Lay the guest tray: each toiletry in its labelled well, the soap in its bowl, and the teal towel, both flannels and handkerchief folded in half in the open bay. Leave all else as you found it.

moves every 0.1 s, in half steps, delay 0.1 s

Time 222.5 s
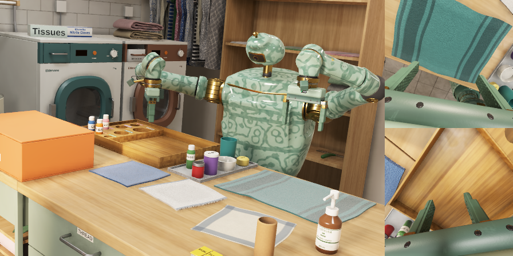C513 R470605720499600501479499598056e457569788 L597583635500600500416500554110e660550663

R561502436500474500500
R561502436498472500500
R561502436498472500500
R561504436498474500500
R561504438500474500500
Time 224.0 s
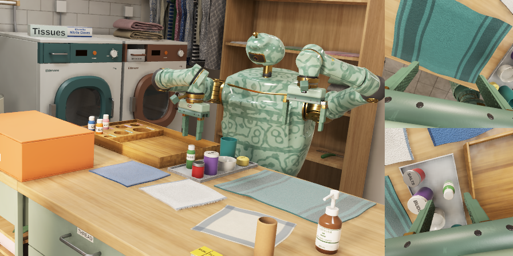C513 R510609678500600500427500568056e477566742 L597583635500600500416500554110e660550663

hold
R500528502
R500556502498498500500
R500566500
R500558500
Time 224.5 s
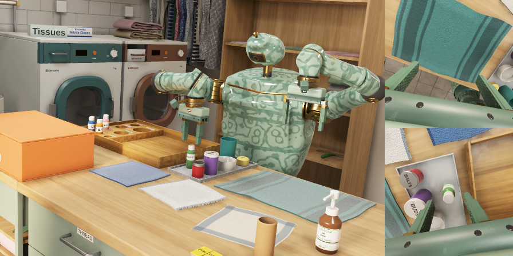C513 R510615678500600500426500568056e477570742 L597583635500600500416500554110e660550663

R500552500
R500544502
R500526502
hold
hold
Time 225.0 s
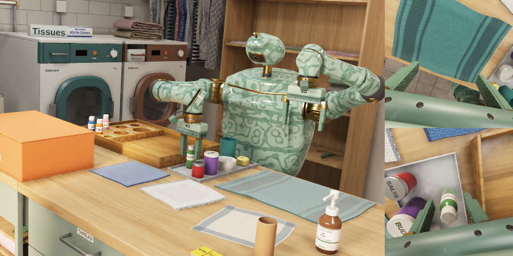C513 R509627678500600500426500567056e475577742 L597583635500600500416500554110e660550663

hold
R500498500500500500497
hold
R502500502500500500497
hold
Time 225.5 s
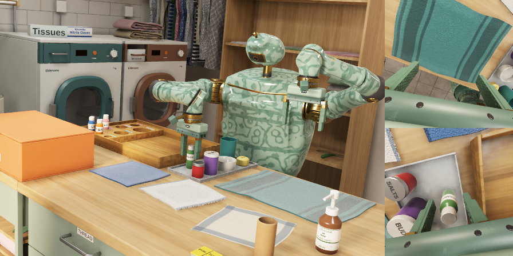C513 R509627678500600500426500568050e475577742 L597583635500600500416500554110e660550663

R500498502500500500497
R500498500
R500498500500500500497
hold
R500500502500500500497
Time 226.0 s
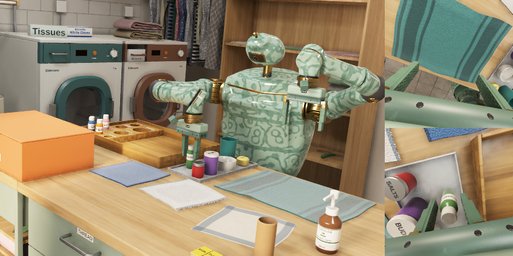C513 R510627678500600500426500567044e475577742 L597583635500600500416500554110e660550663

hold
R500498502500500500497
hold
R500498500500500500497
hold
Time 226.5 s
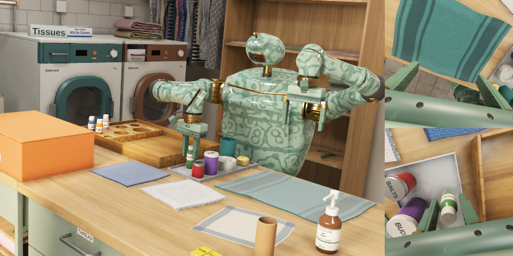C513 R509627678500600500426500567035e475577742 L597583635500600500416500554110e660550663

R502500500500500500497
hold
R500498502500500500497
R500498502
R500498502500500500497
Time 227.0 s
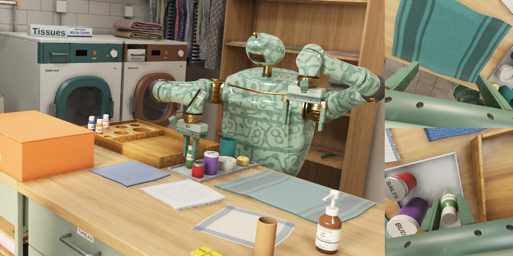C513 R509627678500600500426500568030e475577742 L597583635500600500416500554110e660550663

hold
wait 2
R500476502
R500452502e502478500
R500432504
R498430506500502500500
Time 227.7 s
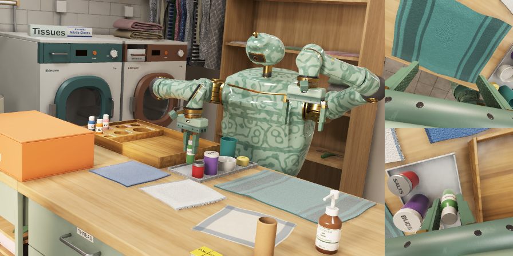C513 R509621678500600500426500568029e476575742 L597583635500600500416500554110e660550663

R494446508500508500500
R488470514500516500500
R472484524500524500500
R458488536500528500500
R444490548500530500500
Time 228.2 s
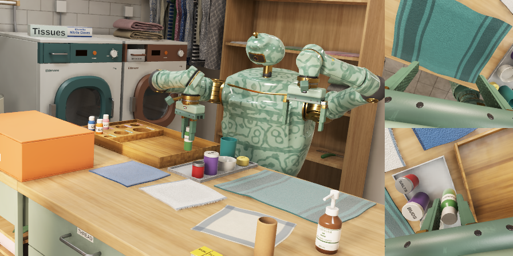C513 R505611682500600500436500577029e474568745 L597583635500600500416500554110e660550663

R432492557500530500500
R421494565500530500500e453512578
R417494569500530500500
R411494573500530500500
R411494573500530500500
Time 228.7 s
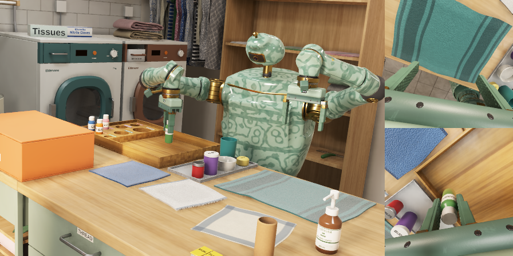C513 R485609698500600499459501591029e463570763 L597583635500600500416500554110e660550663

R413498569502528500500
R417498565502528500500
R423498561500530500500
R428498557500532500500
R430500555500530500500
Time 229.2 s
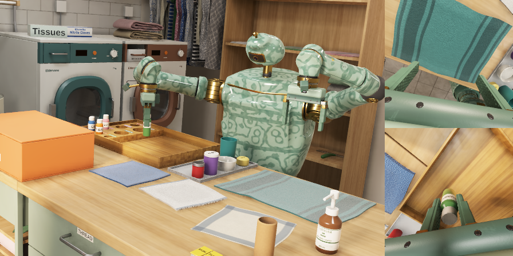C513 R463609715500600499486501599029e457570784 L597583635500600500416500554110e660550663

R430500553502530500500
R428500555502532500500
R428500553500532500500
R432500551500532502500
R434502549500532502500
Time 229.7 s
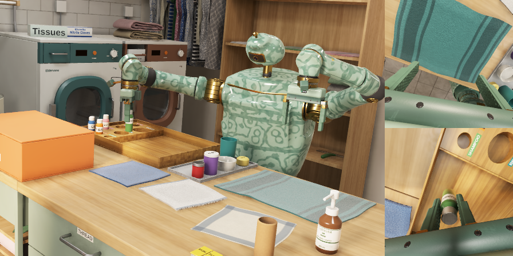C513 R444609729501600499514501599029e456572798 L597583635500600500416500554110e660550663

R438502547500532500500
R446502544500530500500
R454504540500528500500
R460508536500522500500
R466520532500516500500
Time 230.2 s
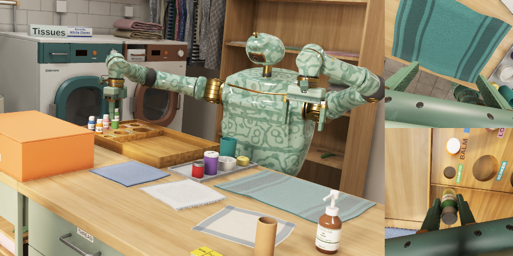C513 R430611741500600499540501591029e457573805 L597583635500600500416500554110e660550663

R470532528502510502500
R480532520502506502500
R488526512500504500500
R496514506
hold
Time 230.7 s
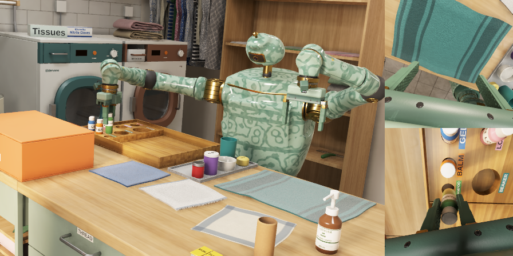C513 R424618746500600500547500588029e457576809 L597583635500600500416500554110e660550663

hold
R498500500
R496504500
R496506500
R498508500
R500512500
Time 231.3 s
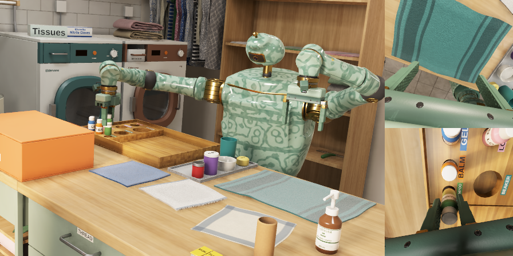C513 R423619746500600500547500588029e457576809 L597583635500600500416500554110e660550663

R502516500
R502518500
R500518502
R500518502
R500518500
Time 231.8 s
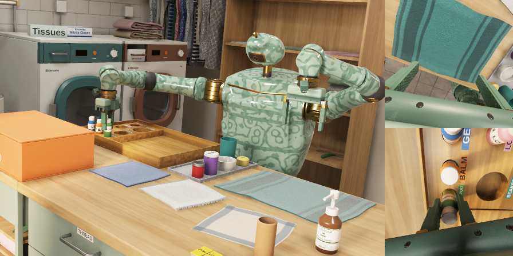C513 R423624746500600500547500588029e457578809 L597583635500600500416500554110e660550663

hold
R500502502
R502498502
hold
R500498500500500500527
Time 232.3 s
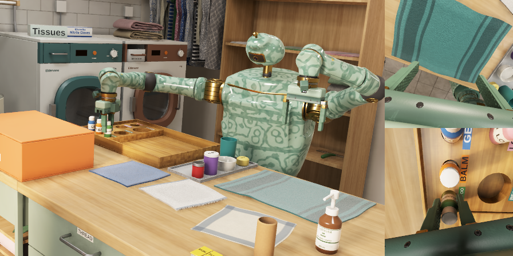C513 R423626746500600500547500588029e457578809 L597583635500600500416500554110e660550663

hold
hold
R502500502
hold
hold
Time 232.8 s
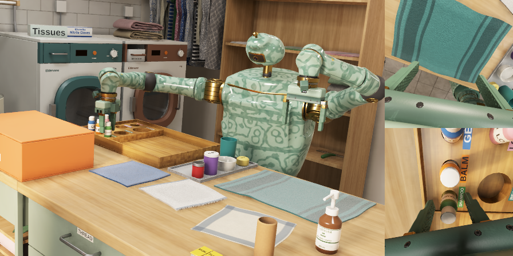C513 R423626746500600500547500588056e457578809 L597583635500600500416500554110e660550663

hold
hold
hold
hold
hold
R500472500
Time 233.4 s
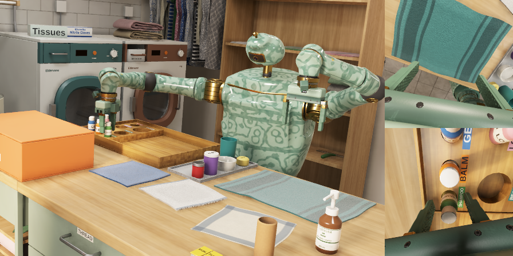C513 R423626746500600500547500588056e457579809 L597583635500600500416500554110e660550663

R500446500
R502428500
R502426500
R506444496500490500500
R514468490500480500500
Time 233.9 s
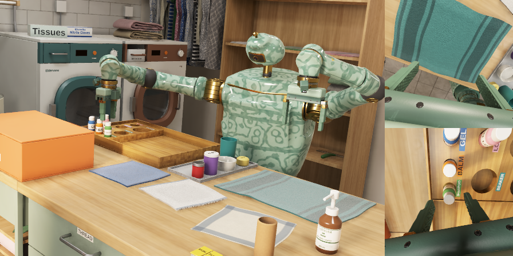C513 R423611746500600499547501588056e457575808 L597583635500600500416500554110e660550663

R528484476500470502500
R544488462500466502500
R560490446502464500500
R564490443502468500500
R544494462500480500500
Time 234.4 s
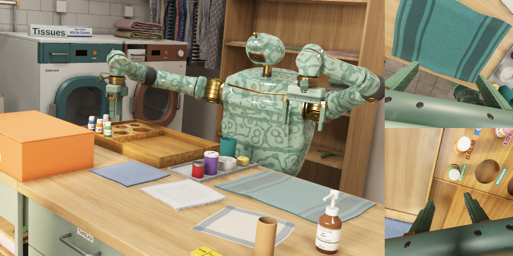C513 R434607736500600500520500598056e457572803 L597583635500600500416500554110e660550663

R516498488
R502500500
hold
R504498498500498500514
R520496484500492500500
